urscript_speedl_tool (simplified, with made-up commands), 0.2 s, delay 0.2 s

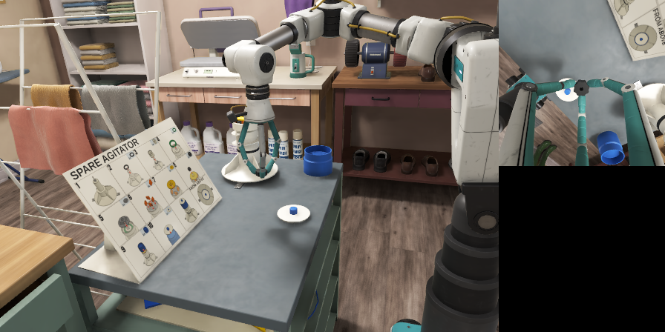R 4 442 956, -1 100 -1, -8 1 100, 25, tips 0 -20 198, 16 9 199, -16 9 199. Base. Camera 586, -3 41 91, 100 7 0

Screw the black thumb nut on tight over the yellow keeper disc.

speedl(in_tool([-0.035, 0.215, -0.101, 0.00, 0.00, -0.69]), a=5)
rq_move(240)
set_thumb([0.000, 0.000, 0.000])
set_index([0.000, 0.000, 0.000])
set_middle([0.000, 0.000, 0.000])
set_base([0.000, 0.000, 0.00])
